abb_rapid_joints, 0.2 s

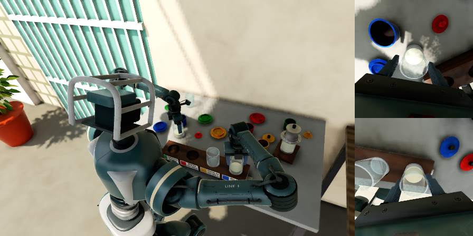R joints 112 56 -114 119 -82 79 18, 395 -231 105, 0 0 -100, 66 -75 0, 62. L joints 109 43 -117 116 -83 72 42, 402 170 73, 0 0 -100, -44 -90 0, 75. Torso joints 327. Base. Camera -143 -558 964, 45 59 -67, 72 -69 -13
T_ROB_R: MoveAbsJ [112.0,56.1,-114.0,119.0,-82.0,79.3,18.0], vmax, fine, tool0;
T_ROB_R: g_MoveTo 61.5;
T_ROB_L: MoveAbsJ [109.2,43.2,-116.9,115.9,-82.9,72.2,42.4], vmax, fine, tool0;
T_ROB_L: g_MoveTo 75.3;
Set_torso [326.7];
Set_base [0.0,0.0,0.0];

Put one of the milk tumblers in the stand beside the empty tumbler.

T_ROB_R: MoveAbsJ [111.9,56.1,-114.1,118.9,-82.1,79.2,18.5], vmax, fine, tool0;
T_ROB_R: g_MoveTo 78.0;
T_ROB_L: g_MoveTo 55.8;
Set_base [-0.1,-0.1,0.0];
